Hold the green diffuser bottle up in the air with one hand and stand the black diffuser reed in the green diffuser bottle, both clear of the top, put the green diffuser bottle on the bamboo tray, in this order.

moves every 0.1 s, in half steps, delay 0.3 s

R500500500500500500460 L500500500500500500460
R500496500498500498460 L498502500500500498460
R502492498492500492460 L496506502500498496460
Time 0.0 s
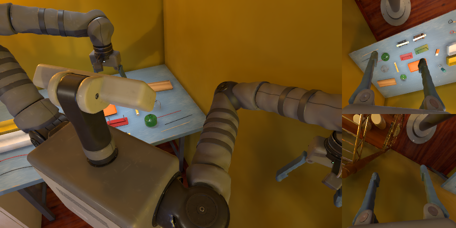C543 R588631315500600500414500550124e544600378 L440624417500600500401500515124e360548392

R504480496485500481460 L492512504498496490500
R506468492475500471460 L486518505499494484460
R508454490465498461460 L480524509497492478460
R509444486458498452471 L474528509497492472460
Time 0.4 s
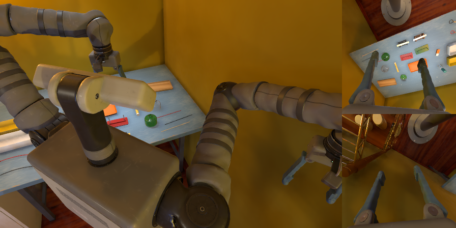C543 R588630315503600498414503550076e544600378 L439624417501600500401501514110e360549392

R510438486454498448500 L472532511495490470460
R510434486452498446500 L472534511495490468460
R510436486452500448500 L474532509495490470460
R510440488456500450500 L476530509495490472472e428640501
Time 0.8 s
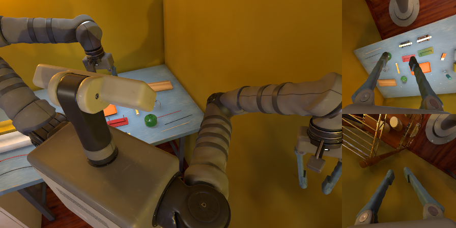C543 R590622313525594478418533546030e540613381 L436628419515599499402515510052e349559393

R508446492460498455500 L478528509495492476500e444620492
R504452506464494457500 L480526507495494478500e455586470
R497458520467490461500 L480526507495494478500
R488466550469482461500 L478526507495494476500
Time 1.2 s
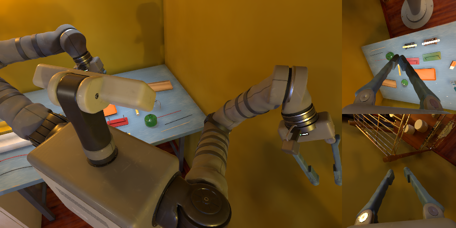C543 R591611311551573456433567532030e541634379 L431633420533594497406533503000e334582394

R477476583469470463500 L474530507493492474500e467506415
R468486619469462461500 L472532509491490472500e471504413
R459494647467456463500 L470532511491490470500
R454498660465454461500 L470530511491490470500
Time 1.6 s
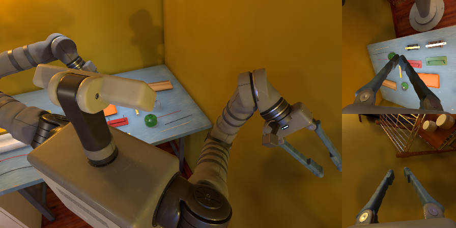C543 R590604316570549448450585513030e542650373 L428638422546589495411546499000e327593387

R450500668461456461500 L472530511491490470500
R448500670460462457500e523582421 L472530513491492470500
R448502670458466454500e549560424 L472530513491492472500
R448508668455470458500e558536440 L478532513491492474500
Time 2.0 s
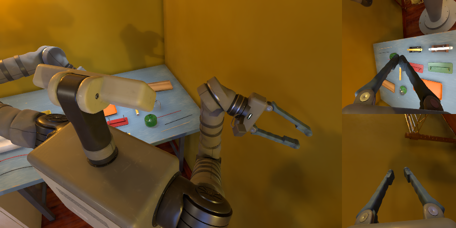C543 R584603339589521461471595485030e534670365 L423643423561579493421561491000e322594373

R448516666455474466500e543516462 L491536514493492478500
R448528662455476480500 L513540516495490486500
R448542656454474498500 L539546521498490494500
R449556650453470514500 L563552526500488504500
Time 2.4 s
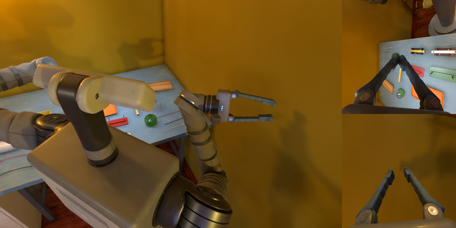C543 R573604371597487480503590456030e541682350 L419649426575566492434573483000e320597364

R449568648451466526500 L583556529502488510500
R449574648449460528500 L595558531503486514500
R447578646449456526500 L601558532505484516500
R445580644451452520500e484490513 L601558532505484516500
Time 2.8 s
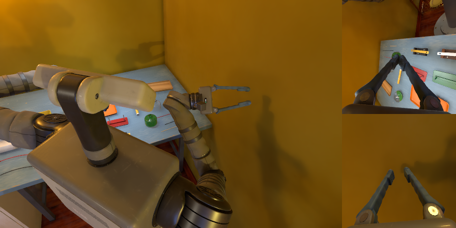C543 R564612397599486499510575434030e535682353 L427658430576565496436573479000e321600373

R445582640455450514500e502490508 L601556532505484514500
R445590630461448517500 L601554532506484512500
R444600616467448523500e522494499 L599554532508484512500
R442612598475448533500e518502493 L595554531508484512500
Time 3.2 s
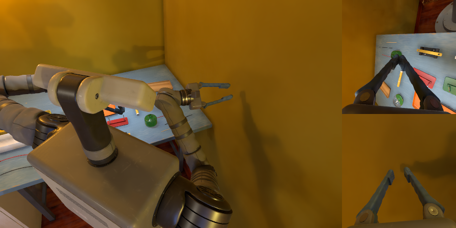C543 R556624418598501522518558420030e530681355 L442666435570571503431568475000e325603388

R441624582480448543500e524506487 L593552531507484514500
R439632572484450551500 L591550533508482512500
R440636566488448554500 L593550533508482512500
R440636564492448554500 L591550533508482512500
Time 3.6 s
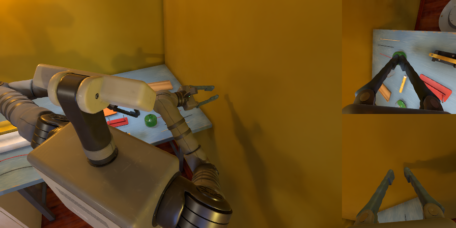C543 R546641437586519547535546418030e532680356 L458676439564576510429564472000e335618407

R438636564496444554500 L591552531508484512500e614572570
R438628560500446552500 L587550529508484512500
R442616556504448546500 L579546527508486510500
R452592544507458536500 L565536522508488508500
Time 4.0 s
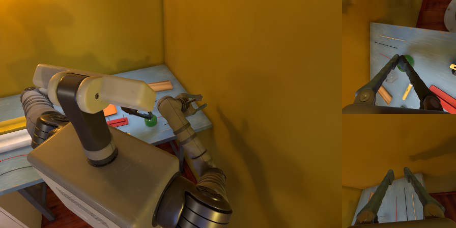C543 R535667450556547568544553428030e539684349 L475686445557580519427559467000e355638425

R467566533507468526500 L547526516506492506500
R481538521505480518500 L530514511
hold
R500504506 L504504502502498500500
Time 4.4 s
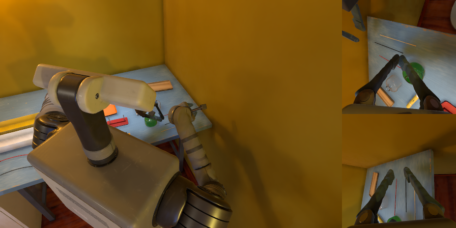C543 R526685458526555580547564440030e537692339 L487693449551582525426557464000e371645432

hold
hold
L500500500
hold
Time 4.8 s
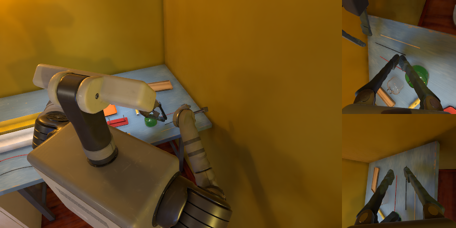C543 R524687459520555581547567443030e537693338 L489694450550583526426556464000e373646433

hold
L504506502
L508514504
R500500500 L512528506
L516538507
L514542507
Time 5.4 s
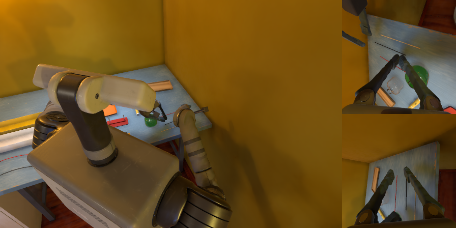C543 R525687459520555581547567443030e537693338 L489695450550582527426557464000e374646433

L512538504
L504530502
L502520500
L500510498
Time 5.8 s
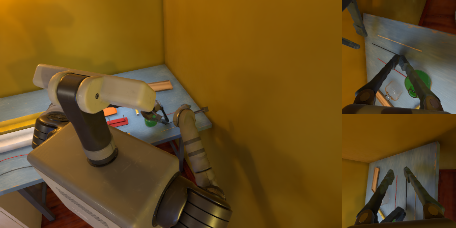C543 R525687459520555581547567443030e537693338 L492700451550582527426557464000e375649433

L498504498
L496502498
L494502498
L494502498
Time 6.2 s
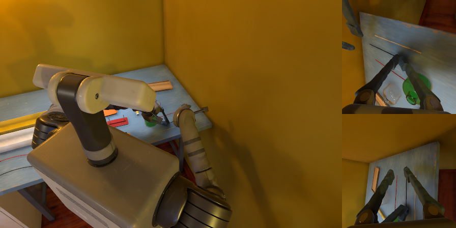C543 R525687459520555581547567443030e537693338 L492703451550582527426557464000e376651432

hold
L496502498
hold
hold
